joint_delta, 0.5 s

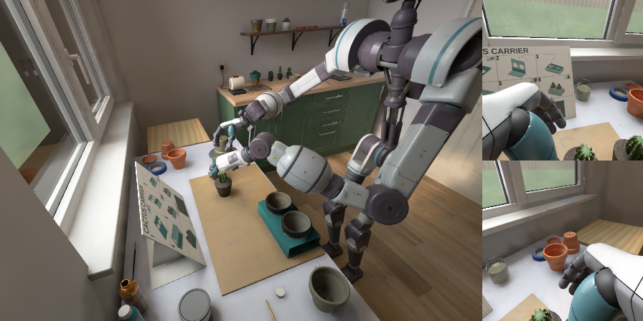R joints 28 52 -31 120 8 -81 117, 660 -343 195, 50 25 -83, 45 -89 0, 60, tips 21 18 153, 30 98 155, 6 99 154. L joints 42 13 -40 100 23 -65 59, 707 -129 191, 1 -57 -82, -100 -2 0, 61, tips 22 -17 153, 29 -98 154, 6 -99 154. Torso joints 545. Base. Camera 886 656 760, -26 -80 -55, -94 34 -5

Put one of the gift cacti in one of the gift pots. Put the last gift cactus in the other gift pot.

R506455473449458524501501t500500500i500499500m499500500 L505492451454475553535499t500500500i500500500m500500500 B500500500
